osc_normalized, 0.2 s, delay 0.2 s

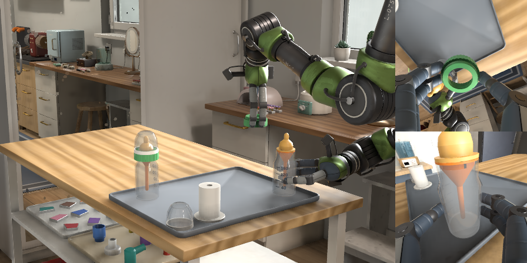R 482 171 49, 55 82 -17, 83 -55 0, 51, tips 0 -33 145, 12 35 146, -12 35 146. L 577 194 184, 0 0 -100, 81 -58 0, 52, tips 0 34 145, 12 -35 146, -12 -35 146. Base. Camera -556 1227 497, 78 -58 -22, -60 -80 0

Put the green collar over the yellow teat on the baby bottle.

[0.000, 0.000, 0.000, 0.000, 0.000, 0.000, 0.43, 0.000, 0.000, 0.000, 0.000, 0.000, 0.000, 0.000, 0.000, 0.000, -0.163, -0.036, -0.029, -0.003, -0.011, 0.104, 0.41, 0.000, 0.000, 0.000, 0.000, 0.000, 0.000, 0.000, 0.000, 0.000, 0.000, 0.000, 0.000]
